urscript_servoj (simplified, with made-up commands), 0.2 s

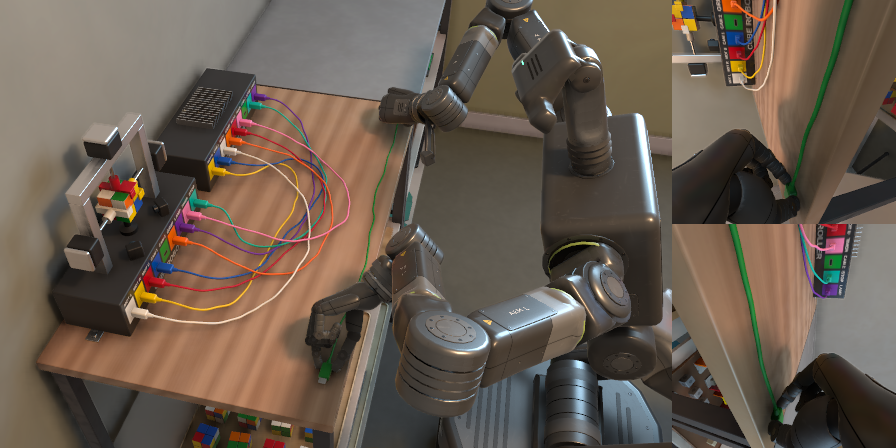R joints 140 58 -124 139 45 -106 58, 469 -354 12, 0 -77 -64, 100 0 0, 5, tips 15 32 124, 16 60 126, 6 44 74, -10 40 65, -22 40 59. L joints 143 49 -127 138 51 -105 66, 470 323 12, 1 77 -64, -100 1 0, 5, tips 15 -33 125, 15 -61 126, 6 -44 74, -10 -40 66, -22 -39 59. Torso joints 92. Base. Camera 315 922 930, 16 -69 -70, -97 -23 0
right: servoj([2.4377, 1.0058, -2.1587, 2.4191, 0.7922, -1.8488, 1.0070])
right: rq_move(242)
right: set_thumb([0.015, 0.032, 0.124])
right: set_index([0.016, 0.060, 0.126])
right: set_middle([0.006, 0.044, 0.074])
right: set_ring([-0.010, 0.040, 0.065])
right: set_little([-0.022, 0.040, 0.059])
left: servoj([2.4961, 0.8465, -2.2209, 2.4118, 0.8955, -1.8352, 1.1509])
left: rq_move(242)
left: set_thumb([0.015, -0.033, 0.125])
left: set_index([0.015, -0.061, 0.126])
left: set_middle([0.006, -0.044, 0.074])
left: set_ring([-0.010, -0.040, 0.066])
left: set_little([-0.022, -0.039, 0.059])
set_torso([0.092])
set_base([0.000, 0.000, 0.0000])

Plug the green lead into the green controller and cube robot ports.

right: servoj([2.4919, 1.0547, -2.1386, 2.4437, 0.7903, -1.7928, 0.8972])
right: rq_move(255)
right: set_thumb([0.016, 0.037, 0.123])
right: set_index([0.016, 0.056, 0.124])
right: set_middle([0.006, 0.044, 0.071])
right: set_ring([-0.010, 0.040, 0.062])
right: set_little([-0.021, 0.040, 0.056])
left: servoj([2.5512, 0.8908, -2.2067, 2.4397, 0.8825, -1.7842, 1.0493])
left: rq_move(255)
left: set_thumb([0.016, -0.047, 0.121])
left: set_index([0.017, -0.048, 0.122])
left: set_middle([0.006, -0.044, 0.071])
left: set_ring([-0.010, -0.040, 0.063])
left: set_little([-0.021, -0.040, 0.057])
